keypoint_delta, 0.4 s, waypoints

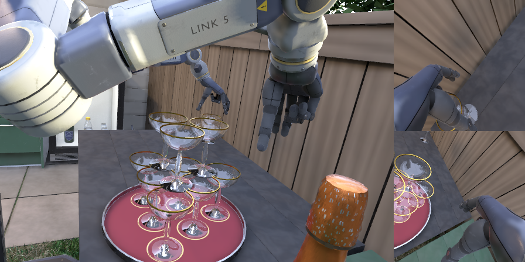R 144 126 434, 0 100 0, 49 0 87, 96, tips 15 -12 123, 24 106 124, 6 106 125, -10 40 66, -22 39 59. L 98 248 1132, 0 100 0, -100 0 -2, 96, tips 15 12 123, 24 -106 124, 6 -106 125, -10 -41 66, -21 -39 59. Base. Camera 1141, 4 30 95, 99 -13 0

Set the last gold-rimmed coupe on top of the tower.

R500500500t500500500i500500500m500500500r500500500l500500499 L506520576502500486499500517t500500500i500500500m500500500l500500500 B500500500
